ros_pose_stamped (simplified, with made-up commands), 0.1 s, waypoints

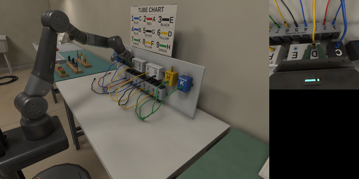R 737 89 1077, 59 2 -81, -3 100 0, 22. Base. Camera 106 -821 1422, 53 72 -45, 81 -59 1
pose: {position: {x: 0.7369, y: 0.0891, z: 1.0774}, orientation: {x: -0.015, y: 0.950, z: 0.005, w: 0.312}}
gripper: {position: 0.0224}
base: {forward: 0.0000, left: 0.0000, turn_left: 0.000}

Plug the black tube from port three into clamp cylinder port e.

pose: {position: {x: 0.7240, y: 0.0956, z: 1.0881}, orientation: {x: -0.039, y: 0.949, z: 0.013, w: 0.311}}
base: {forward: -0.0004, left: -0.0008, turn_left: 0.000}
